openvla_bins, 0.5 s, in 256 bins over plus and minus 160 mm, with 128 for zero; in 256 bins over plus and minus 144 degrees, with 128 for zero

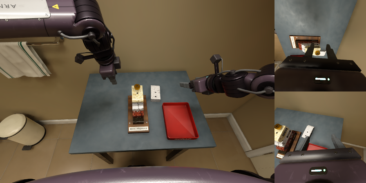R 249 -44 571, -25 -11 96, 94 -28 21, 78. L -103 -64 545, 7 43 90, -6 -90 43, 42. Base. Head -2 53. Camera 634, 0 -60 -80

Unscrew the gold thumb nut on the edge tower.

129 128 128 128 128 128 181 199 131 164 120 134 145 97 128 128 128 128 128
